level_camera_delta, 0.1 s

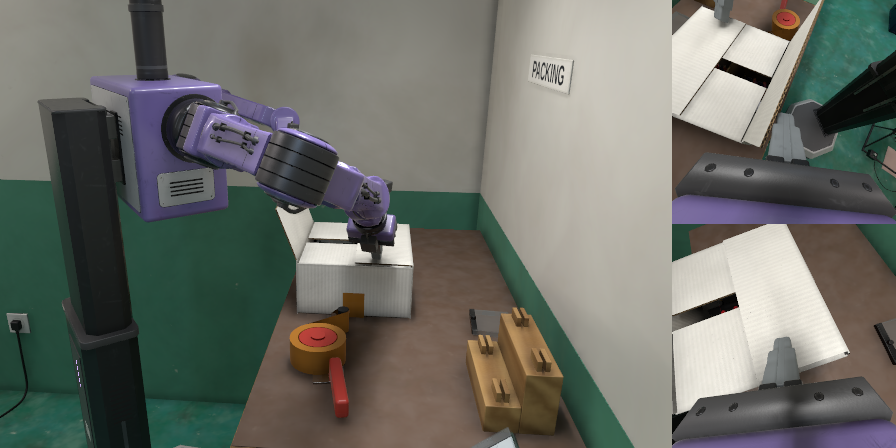R 93 452 1136, 17 76 62, 96 0 -27, 0. L -119 378 1375, 9 72 -68, -99 0 -13, 0. Base. Camera 601, 0 32 95, 100 -1 0

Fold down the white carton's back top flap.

R501501500500500500501 L543486468501489500501 B500500500
